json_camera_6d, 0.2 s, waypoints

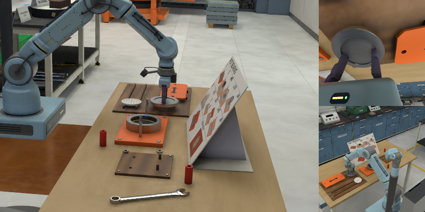R 22 -41 2107, -4 95 30, 8 -30 95, 59. Base. Camera 641, 4 -95 -30
{"arm": {"position": [0.022, -0.041, 2.107], "rotation": [-0.996, -0.062, 0.069, 0.084, -0.298, 0.951], "gripper": 0.059}, "base": [0.000, 0.000, 0.000]}

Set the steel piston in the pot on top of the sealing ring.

{"arm": {"position": [0.022, -0.045, 2.104], "rotation": [-0.996, -0.063, 0.068, 0.084, -0.290, 0.953], "gripper": 0.072}, "base": [0.000, 0.000, 0.000]}
